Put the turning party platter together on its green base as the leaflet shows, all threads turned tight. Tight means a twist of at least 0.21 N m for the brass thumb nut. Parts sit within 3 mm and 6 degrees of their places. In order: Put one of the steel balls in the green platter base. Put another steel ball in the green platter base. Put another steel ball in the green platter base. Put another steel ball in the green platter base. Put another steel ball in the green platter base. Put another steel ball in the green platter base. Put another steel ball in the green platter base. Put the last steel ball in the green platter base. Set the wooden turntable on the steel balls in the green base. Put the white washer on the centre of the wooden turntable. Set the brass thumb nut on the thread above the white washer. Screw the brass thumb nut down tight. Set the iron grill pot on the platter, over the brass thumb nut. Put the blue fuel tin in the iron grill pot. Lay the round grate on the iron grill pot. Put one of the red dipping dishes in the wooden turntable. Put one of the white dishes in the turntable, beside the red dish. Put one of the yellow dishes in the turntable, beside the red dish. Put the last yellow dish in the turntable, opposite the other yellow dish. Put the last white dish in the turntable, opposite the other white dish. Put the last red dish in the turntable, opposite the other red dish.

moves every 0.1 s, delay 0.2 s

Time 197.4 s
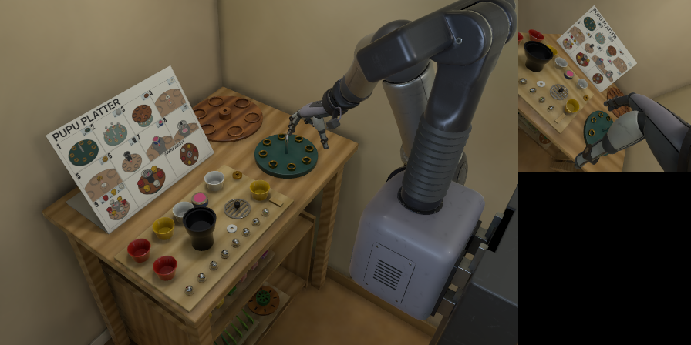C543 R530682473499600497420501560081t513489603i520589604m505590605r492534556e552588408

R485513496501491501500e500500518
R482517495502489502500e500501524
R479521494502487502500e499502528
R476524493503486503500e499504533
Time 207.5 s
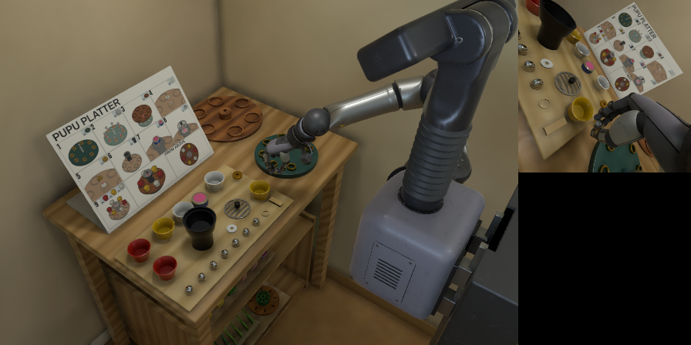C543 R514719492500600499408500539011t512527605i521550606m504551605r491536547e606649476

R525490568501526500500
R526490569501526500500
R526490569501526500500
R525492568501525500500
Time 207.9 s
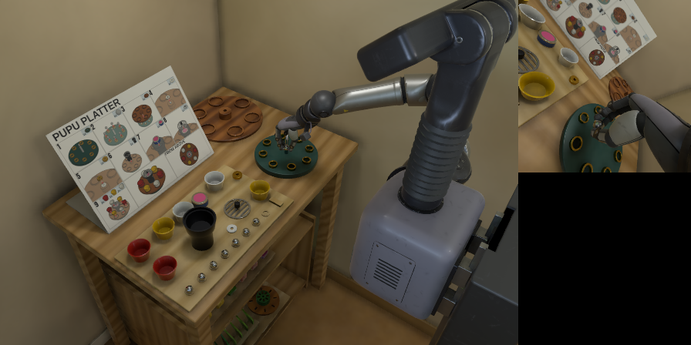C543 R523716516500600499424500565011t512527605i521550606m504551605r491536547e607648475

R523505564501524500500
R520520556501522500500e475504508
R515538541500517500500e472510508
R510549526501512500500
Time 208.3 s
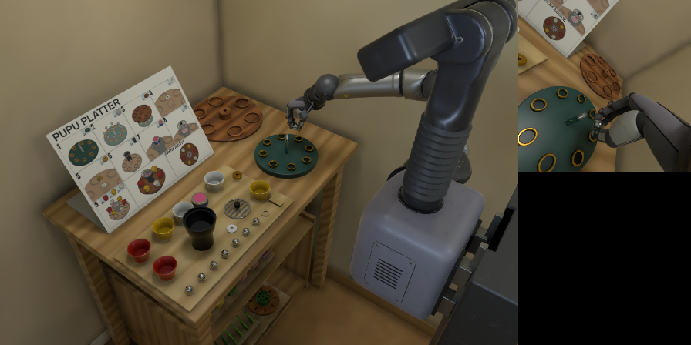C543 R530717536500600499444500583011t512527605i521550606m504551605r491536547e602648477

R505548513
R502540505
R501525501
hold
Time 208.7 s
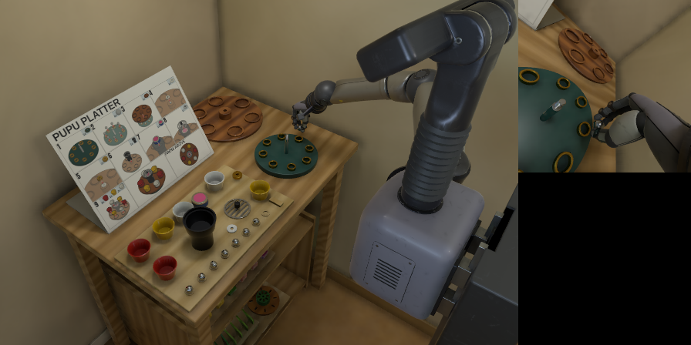C543 R533730543500600500452500588011t512527605i521550606m504551605r491536547e594652479

R500504499500500500500
hold
hold
hold
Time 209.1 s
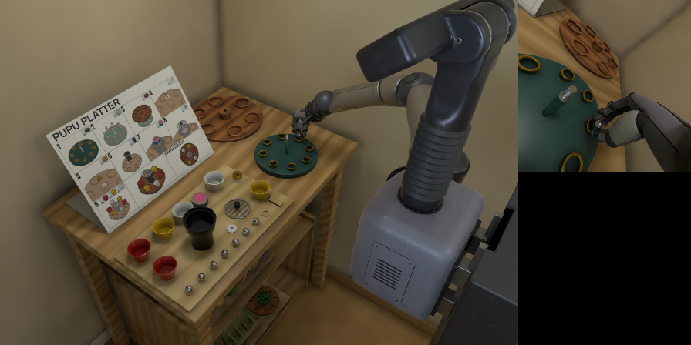C543 R533735543500600500453500588011t512527605i521550606m504551605r491536547e593653479

R499501498t503514496i497490497m500494498
R498502498t501505499i499496499m500498499
R498502499t500499500i500501500m500501500
R499502499t500498500i501502500m500502500
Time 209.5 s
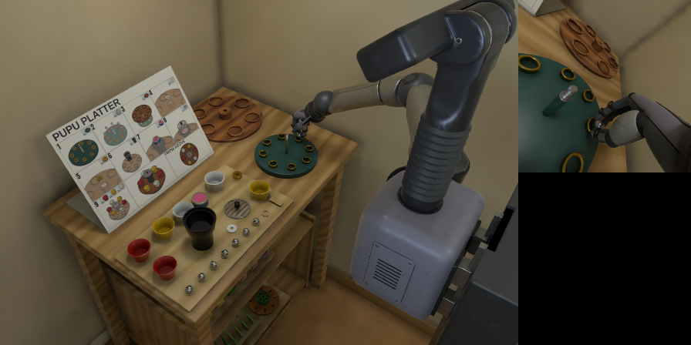C543 R533735543500600500453500588012t512526605i520550606m504551605r491536547e592653479

Rt500498500i500504500m500504500
R500500499t500497499i500506500m500505500
R500496499t501492499i500514499m500508500r500499504
R500489499t501494499i500515499
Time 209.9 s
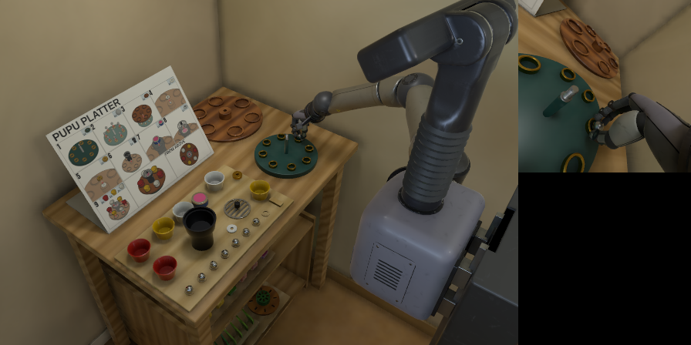C543 R533735543499600500453500588017t511523605i520551606m504554605r491536547e592653479

R499475497500501500500t501497500i500507499m501504500r500499504
R498462493i499500500r501499504
R494452483500504500500r501499504
R489450471500506500500r500499504
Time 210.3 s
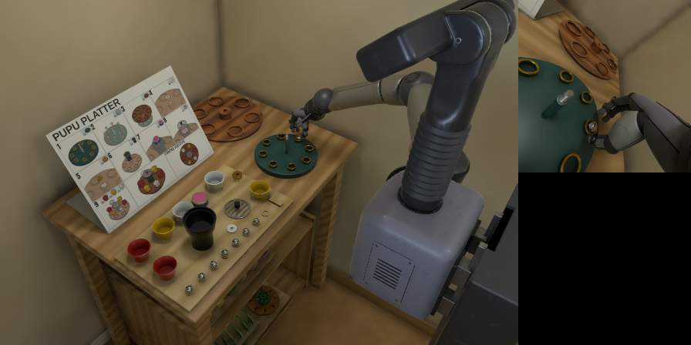C543 R532730543500600500453500588032t512518604i520563605m505561605r491535552e595651479

R483458457500508500500i500499500
R478470446501510499500r500500501
R476484438501511499500
R474495435500511500500e495497501
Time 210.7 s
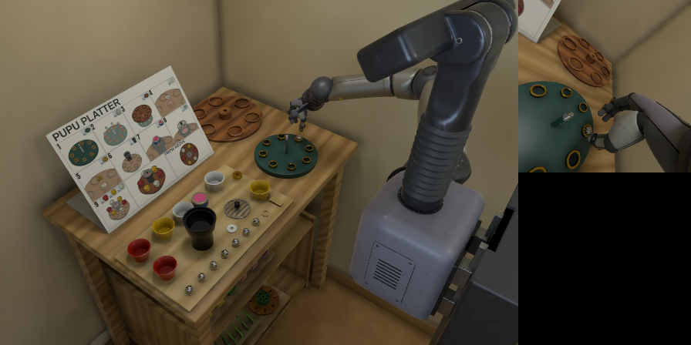C543 R528717532500600500460500592030t512518604i520561605m505561605r491534555e601647477

R474502433500512500500e487498503
R473505433500512500500e476499505
R473506433500512500500
R473507432500512500500
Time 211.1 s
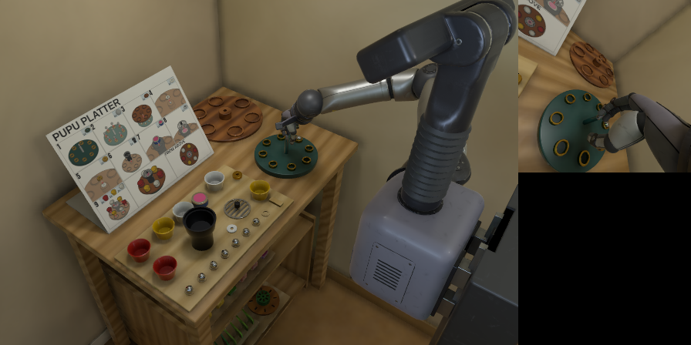C543 R520716512500600500471500596030t512518604i520561605m505561605r492534555e598646478

R474507432500512500500
R474507432500512500500
R474507432500512500500
R474509432500512500500e442503496
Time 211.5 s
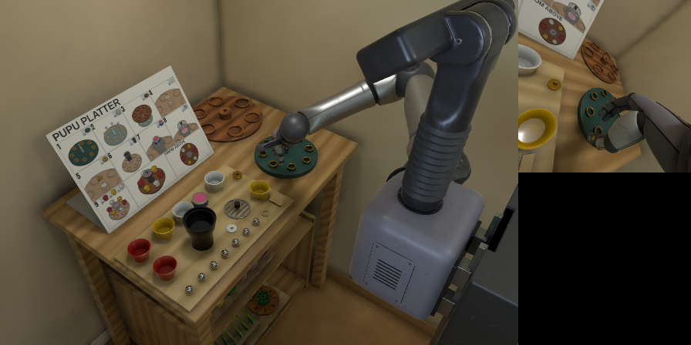C543 R511719489500600500486500599030t512518604i520561605m505561605r492534555e585644480

R474511433500511500500
R475515435500510500500
R477522441500509500500
R481528449500508500500
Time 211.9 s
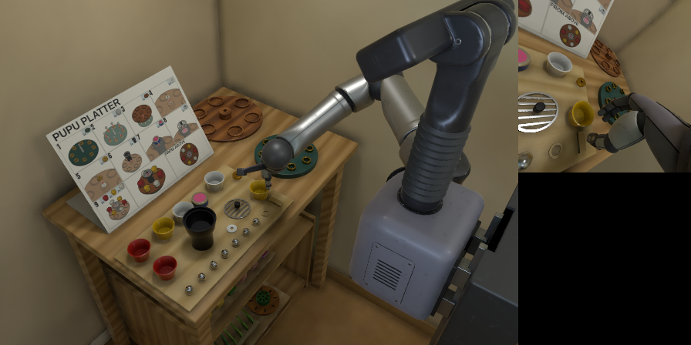C543 R504722472500600500496500600030t512518604i520561605m505561605r492534555e566646478

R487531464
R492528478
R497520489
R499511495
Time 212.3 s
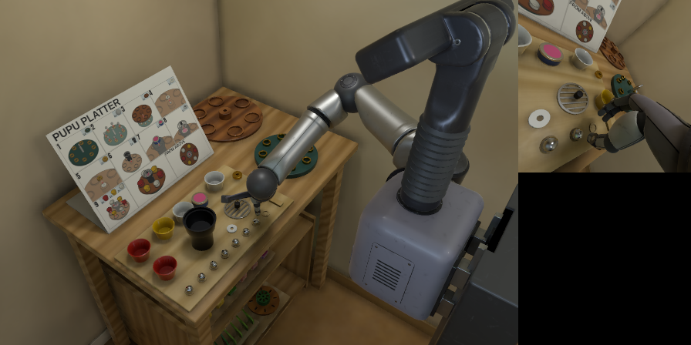C543 R498732458500600500503500600030t512518604i520561605m505561605r492534555e552651473

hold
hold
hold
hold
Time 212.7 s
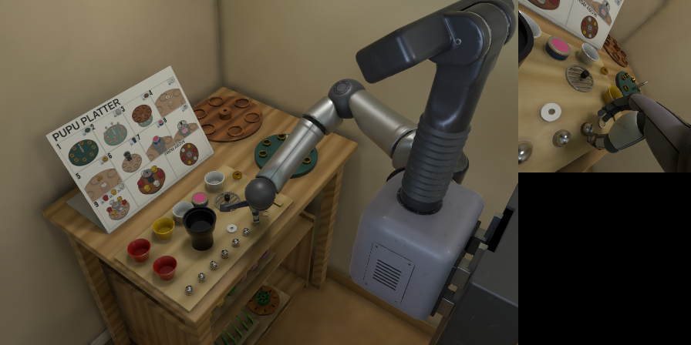C543 R498734458500600500503500600030t512518604i520561605m505561605r492534555e551653472

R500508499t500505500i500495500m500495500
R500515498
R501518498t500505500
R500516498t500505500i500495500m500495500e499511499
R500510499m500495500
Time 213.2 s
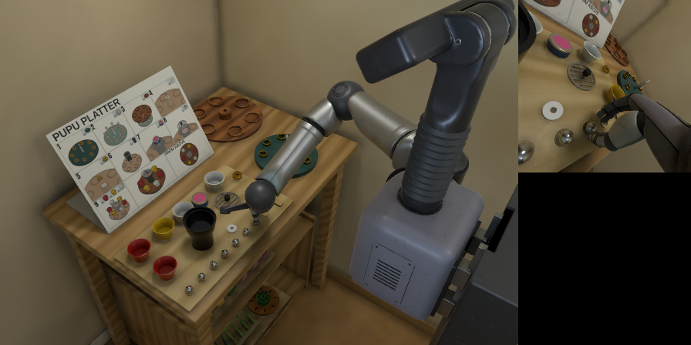C543 R498738458500600500503500600021t512523604i520556605m505556605r492534555e550655472

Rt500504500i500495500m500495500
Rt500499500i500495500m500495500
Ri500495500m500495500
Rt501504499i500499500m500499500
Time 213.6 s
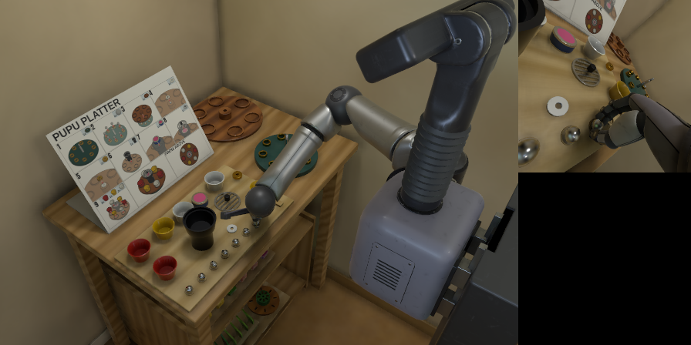C543 R498740457500600500503500600015t512524605i520552606m505551605r492534555e549657472

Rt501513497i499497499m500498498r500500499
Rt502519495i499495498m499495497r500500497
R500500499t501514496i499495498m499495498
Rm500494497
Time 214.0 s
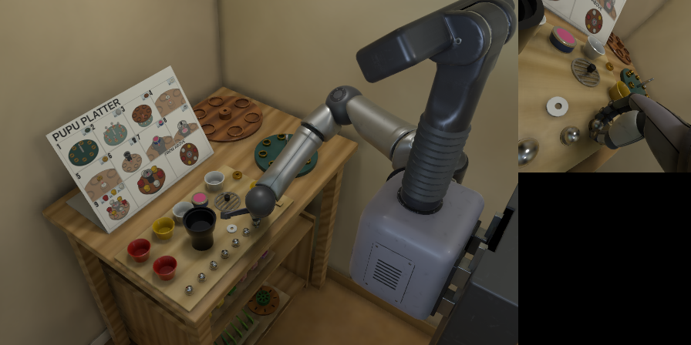C543 R498740457500600500503500600013t512526604i520551606m505551605r492534554e550657472

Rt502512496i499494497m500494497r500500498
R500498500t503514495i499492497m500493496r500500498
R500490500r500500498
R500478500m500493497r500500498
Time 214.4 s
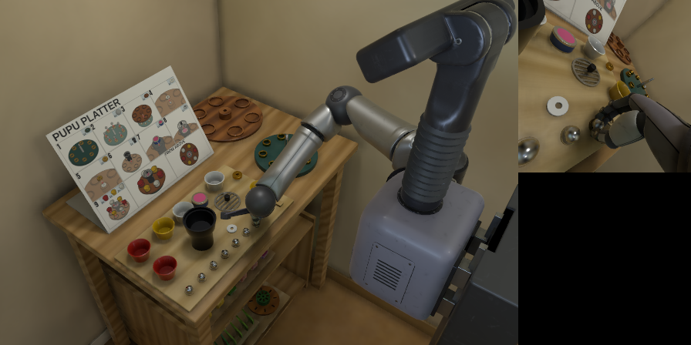C543 R498739458500600500503500600012t512527604i520551605m505550605r492534551e550657472

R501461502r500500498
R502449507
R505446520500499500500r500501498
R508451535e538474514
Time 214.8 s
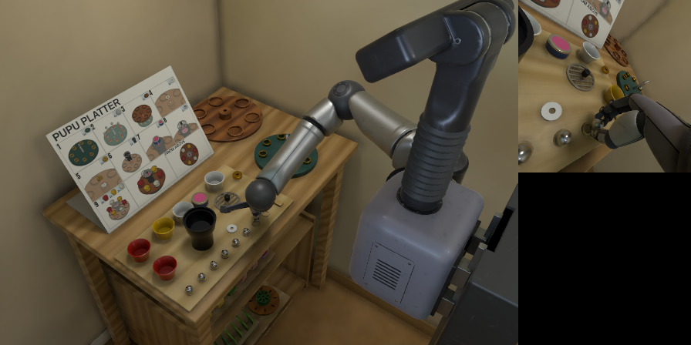C543 R499728459500600500503500600011t513527604i521552605m506550605r492534549e552651473

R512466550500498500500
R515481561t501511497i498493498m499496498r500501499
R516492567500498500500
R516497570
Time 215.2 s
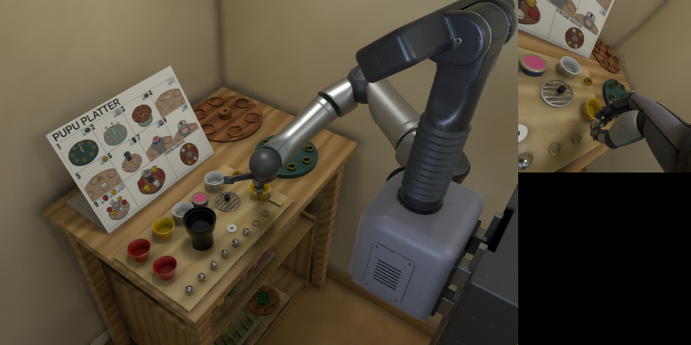C543 R502718472500600500501500600011t513527604i521552605m505550605r492535548e564645477

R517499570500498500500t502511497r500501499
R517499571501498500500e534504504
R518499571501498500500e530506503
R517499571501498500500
